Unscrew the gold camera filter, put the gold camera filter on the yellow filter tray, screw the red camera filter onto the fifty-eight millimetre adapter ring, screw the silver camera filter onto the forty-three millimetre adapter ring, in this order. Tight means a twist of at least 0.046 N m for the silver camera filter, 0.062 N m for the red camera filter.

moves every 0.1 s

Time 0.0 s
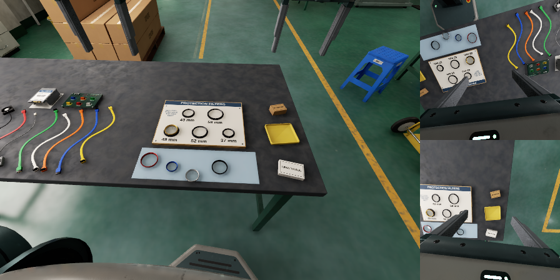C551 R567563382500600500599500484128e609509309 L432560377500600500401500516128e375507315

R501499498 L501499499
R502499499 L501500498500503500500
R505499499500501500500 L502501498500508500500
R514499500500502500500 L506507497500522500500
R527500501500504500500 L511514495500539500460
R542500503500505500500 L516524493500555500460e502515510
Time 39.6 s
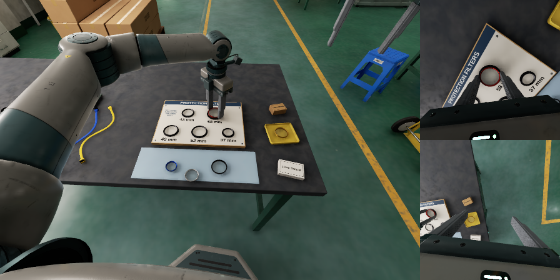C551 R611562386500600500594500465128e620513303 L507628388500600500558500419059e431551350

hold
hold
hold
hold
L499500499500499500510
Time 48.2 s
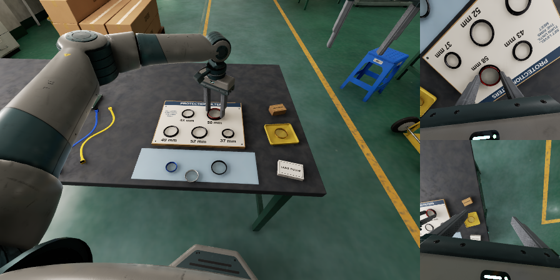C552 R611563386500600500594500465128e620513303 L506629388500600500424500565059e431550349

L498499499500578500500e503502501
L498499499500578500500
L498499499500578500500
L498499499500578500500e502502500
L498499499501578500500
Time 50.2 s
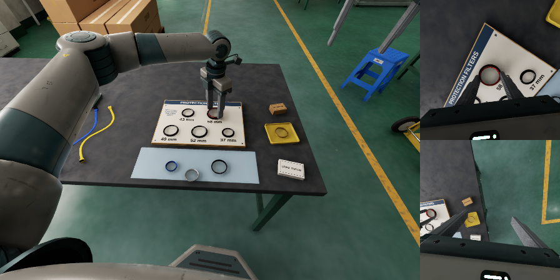C551 R611562386500600500594500465128e620513303 L506628388500600500557500418060e430551349

L499499500
hold
L499499500500500500510
hold
hold
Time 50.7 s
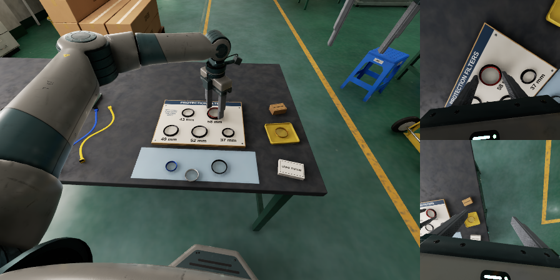C552 R611562386500600500594500465128e620513303 L506628388500600500556500417070e431551349

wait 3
L500497499
L499493498
L498484493500495500500
L496476487500488500491
L493471476500472500500
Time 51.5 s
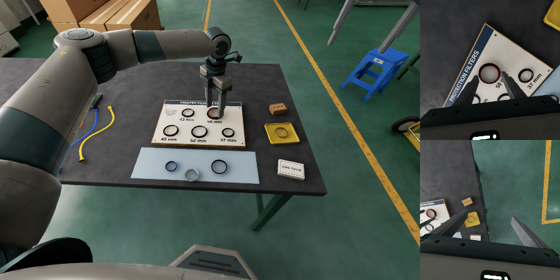C552 R611562386500600500594500465128e620513303 L506625387500600500560500420060e429549349

L490471466500457500500e478481496
L487475457500446500500
L486480453500440500500
L486485451500437500500
L485490450499436500500e477489494
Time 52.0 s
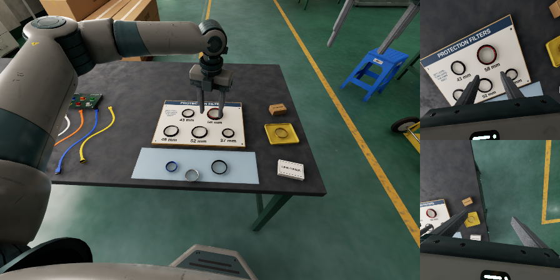C551 R611563386500600500594500465128e620513303 L502616372500600501597500475061e420543348

L485492450499436500500
L485495449499436500500
L485497448499436500500
L485499448499436500500
L485501449499436500500e485494495
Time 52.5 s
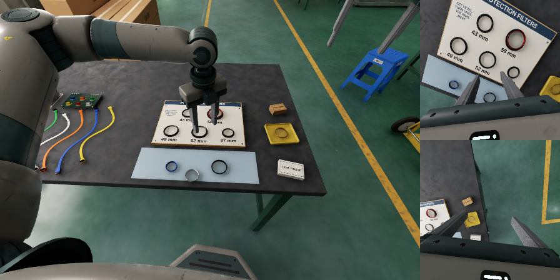C551 R611563386500600500594500465128e620513303 L496614353500600501581499558061e411539345

L486503449499437500500
L486504450499438500500
L486506451499439500500
L486508452499439500500
L487510453499439500500
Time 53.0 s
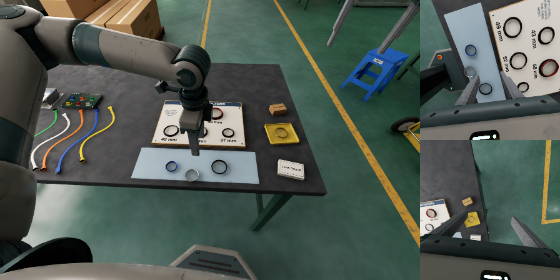C551 R611563386500600500594500465128e620513303 L490616334500600501511499599061e407538344

L488513456499438500500e498505500
L489516459499437500500
L490518466499438500500
L492518474499441500500
L495515483499452499500
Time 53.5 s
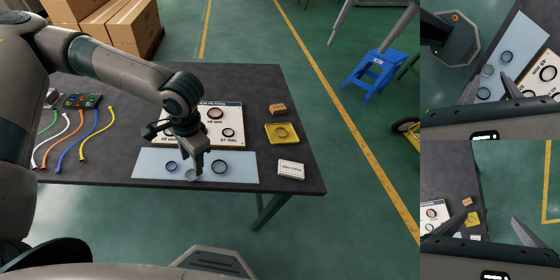C551 R611562387500600500594500465128e620513303 L486621320500600501440499580061e407541344

L497511490499466499500
L499506495500480500500
L499503498
hold
L500500499500499500500
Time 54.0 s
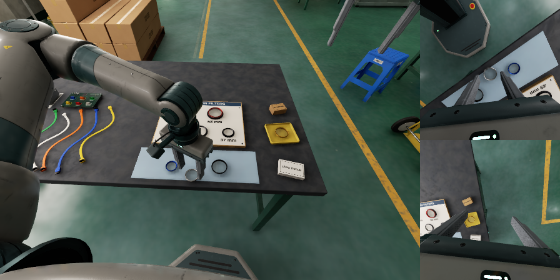C551 R611562387500600500594500465128e620513303 L485625317500600500414500551061e407543344

hold
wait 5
L500501500500500500496
L500504500
L499509500500500500497
L499513500
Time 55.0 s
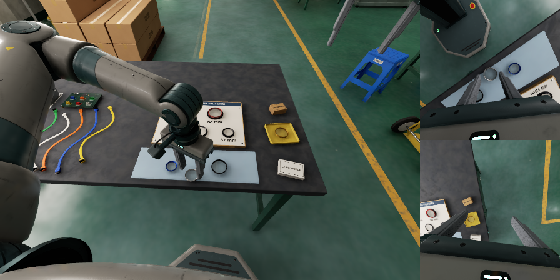C551 R611562387500600500594500465128e620513303 L486626317500600500414500551054e407544345

L499515500
L499515499
L499511499
L499507499
hold
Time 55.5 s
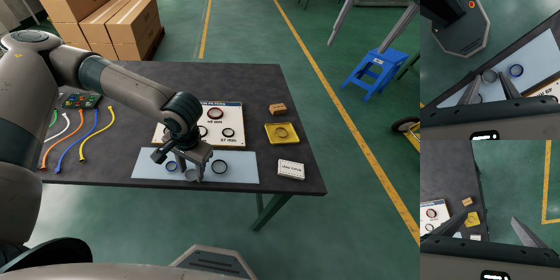C551 R611562387500600500594500465128e620513303 L485631317500600500414500551054e407549345

hold
hold
L500499499500500500496
hold
L500499499500500500496
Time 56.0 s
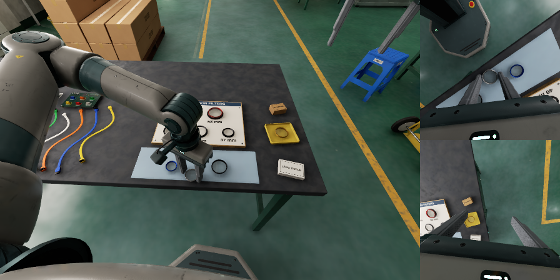C551 R611562387500600500594500465128e620513303 L485632317500600500414500551050e407549345

hold
L500500499500500500496
hold
L500500499500500500496
hold
L499499499500500499496
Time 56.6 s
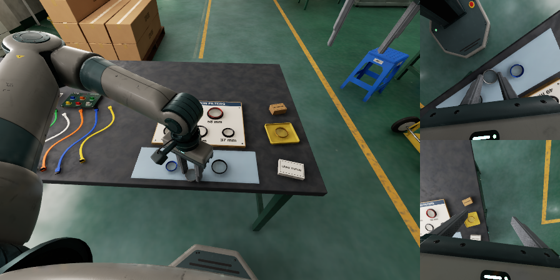C551 R611562387500600500594500465128e620513303 L486632317499600500414500551044e407549345

hold
hold
hold
hold
L500497500
L500492501
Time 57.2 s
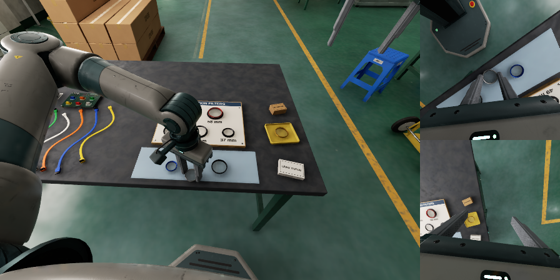C551 R611562387500600500594500465128e620513303 L485632317500600500414500551044e407549345

L499482507500496500500
L498471515500490500500e491477496
L496465531500476500500e486473493
L494463546500462500500
L493469559500450501500
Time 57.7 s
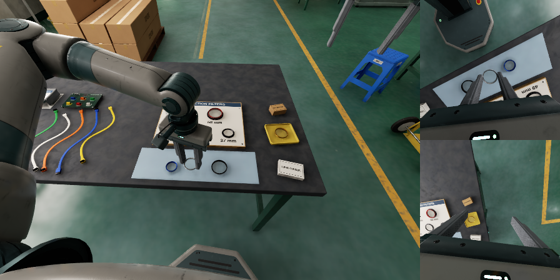C551 R611563387500600500594500465128e620513303 L485623325500600500405500532044e403542343

L492475567500444500500
L491481571501441500500
L490487573501440500500e495495497
L491492573501440500500e502496500
L491496574501440500500e505499502
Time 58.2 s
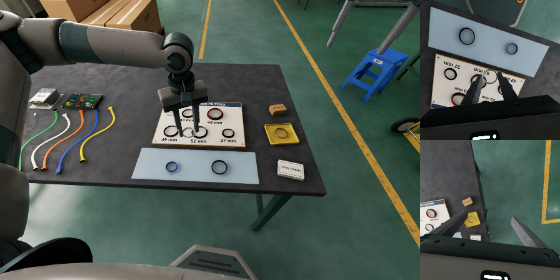C551 R611563387500600500594500465128e620513303 L482615353500600499410500456044e399538341

L491500574501440501500e512500505
L491505573501440501500
L491510568502439501500
L492514562502440501500
L494518548502444500500
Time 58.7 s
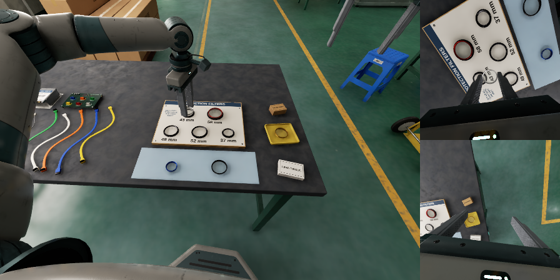C552 R611563386500600500594500465128e620513303 L479617378500600498464498407044e404539343

L496519534502451500500e514511506
L497516519502464500500
L499511509501477500500
L499506503501488500500
L500503500
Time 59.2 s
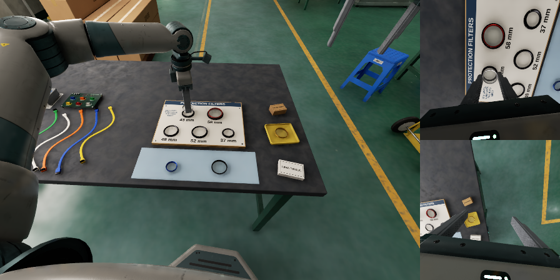C552 R611563386500600500594500465128e620513303 L478623390500600500518500402044e407542344

hold
hold
hold
L499500499
L499501499
L499504499500499500500
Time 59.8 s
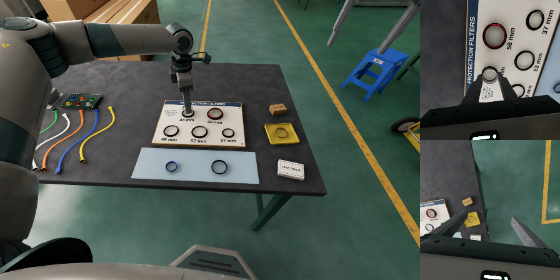C552 R611563386500600500594500465128e620513303 L478624390500600500521500402044e407542344

L498506499500498500500
L498509499500497500500
L498510499500497500500
L499510499500497500500
L499508499500497500500
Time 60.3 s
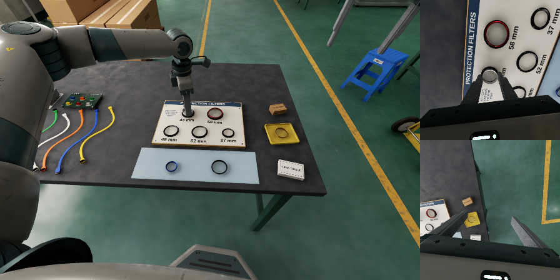C552 R611563386500600500594500465128e620513303 L478627390500600500524500403044e407544344

L500505499
hold
hold
hold
L500501499500523500500
L500501499500546500500e503502501
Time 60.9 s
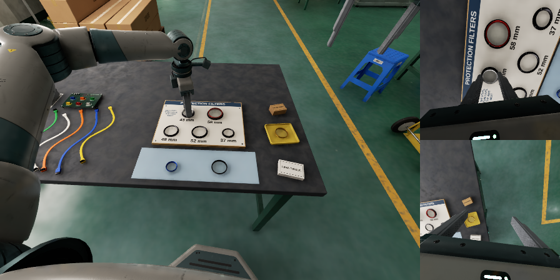C551 R611563386500600500594500465128e620513303 L478628390500600500522500402044e407545344

L500501499500566500500
L500501499500574500500
L500501498500576500500e502506501
L500501498500577500500
L500501498500578500500e502505501
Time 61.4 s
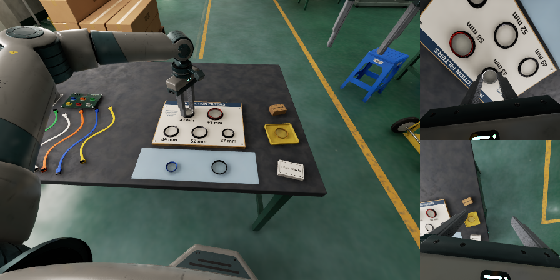C551 R611563386500600500594500465128e620513303 L478629390500600500442500418044e407547344

L499501498500578500500
Re496501504 L499501498500578500500e502503501
L499501498500578500500
L499501498499578500500
L499501498499578500500e503505501
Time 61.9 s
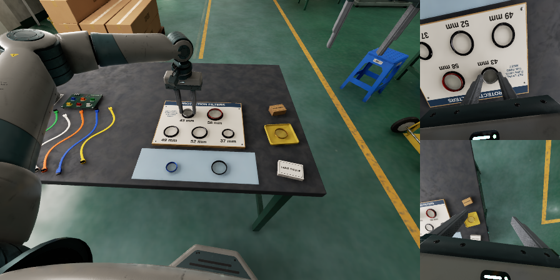C551 R611564386500600500594500465128e620513303 L478629390500600501402500519044e406548344

L499501498500578500500
L499501498500578500500
L499501498500578500500e503503501
L499500498500578501500
L499500498500578501500
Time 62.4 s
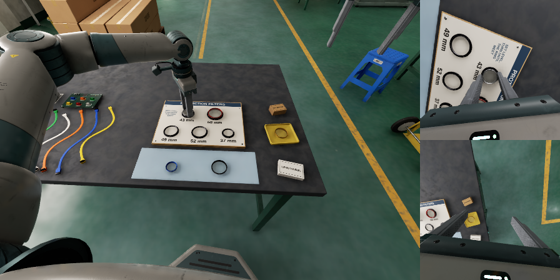C551 R611563386500600500594500465128e620513303 L478629390500600500468500595044e406548344

L499500498500578501500e503504501
L499500499500577500500
L499500499500577500500e503502501
L499500499500577500500
L499500499500577500500
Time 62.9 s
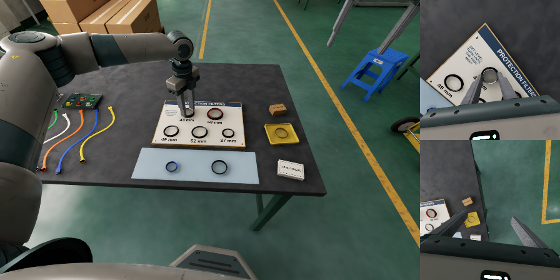C551 R611563386500600500594500465128e620513303 L478629390500600500566500575044e406549344

L499500499500577500500e503503501
L499500499500577500500
L499500499500578500500e502502501
L499500499500578500500
L499500499500577500500e501502501
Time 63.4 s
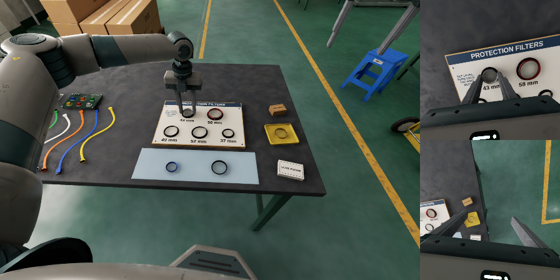C551 R611563386500600500594500465128e620513303 L478629390500600500598500480044e406550344

L499500499500573500500
L499500499500554500500
hold
hold
L500500499500505500500
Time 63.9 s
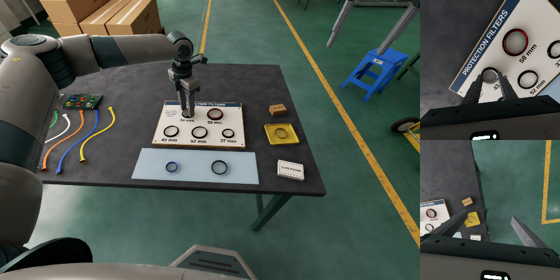C551 R611563386500600500594500465128e620513303 L478629390500600500565500424044e406550344

hold
hold
hold
L500500499500500500510
L500500499500499500509
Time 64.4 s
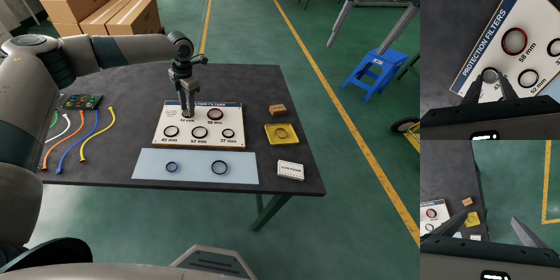C551 R611563386500600500594500465128e620513303 L478629390500600500563500422055e406550344

hold
hold
L499499499500496500500
L499499499500478500500e501499501
L499499499500456500500
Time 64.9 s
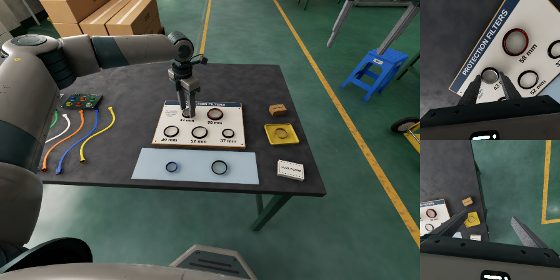C551 R611563386500600500594500465128e620513303 L478630390500600500568500427053e406550344

L500499499500438500500
L500498499501429500500e502500501
L500499499501426500500
Re495502504 L500499499501425500500e503498501
L500499499500424500500
